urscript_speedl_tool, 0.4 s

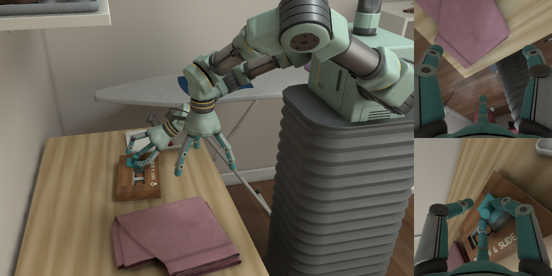R -252 719 1160, -79 60 -15, 59 80 10, 40, tips 0 -28 146, 24 14 147, -24 14 147. L -9 549 868, 0 100 0, -21 0 98, 142, tips 0 82 147, 71 -41 147, -71 -41 147. Base. Camera 1568, 0 49 87, 100 -1 0

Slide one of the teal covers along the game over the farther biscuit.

speedl(in_tool([0.000, 0.000, 0.000, 0.00, 0.00, 0.00]), a=5) # right
rq_move(194) # right
set_thumb([0.000, 0.000, 0.000]) # right
set_index([-0.012, -0.006, 0.005]) # right
set_middle([0.012, -0.008, 0.005]) # right
speedl(in_tool([0.000, 0.000, 0.000, 0.00, 0.00, 0.00]), a=5) # left
rq_move(0) # left
set_thumb([0.000, 0.000, 0.000]) # left
set_index([0.000, 0.000, 0.000]) # left
set_middle([0.000, 0.000, 0.000]) # left
set_base([0.000, 0.000, 0.000])
